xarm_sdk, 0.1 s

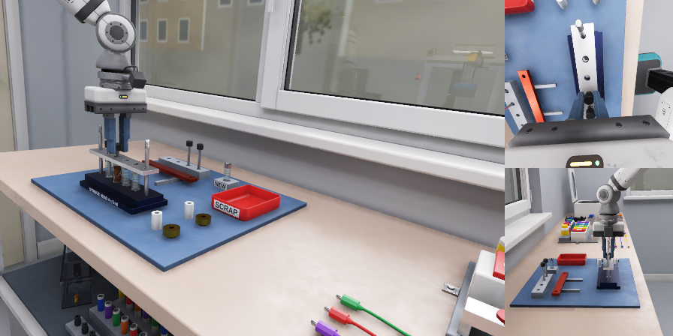R 449 -214 118, 1 0 -100, -100 2 -1, 17. Base. Camera 68 -847 284, 78 57 -26, 61 -79 10
arm.set_servo_cartesian([449.3, -213.8, 118.1, -179.5, -0.1, -91.4])
arm.set_gripper_position(129)
base.move(0.0, 0.0, 0.0)

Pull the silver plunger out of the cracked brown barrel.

arm.set_servo_cartesian([449.0, -212.5, 144.9, -179.4, -0.1, -91.4])
arm.set_gripper_position(84)
base.move(0.1, 0.0, 0.0)
